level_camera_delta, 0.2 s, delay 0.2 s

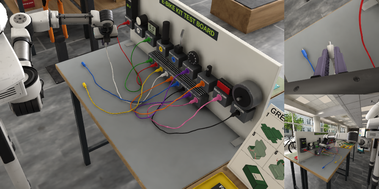R -190 895 1407, -13 87 48, 97 0 25, 12. Base. Camera 1036, 0 67 75, 100 0 0

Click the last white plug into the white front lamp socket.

R521465509500537500488 B500500500
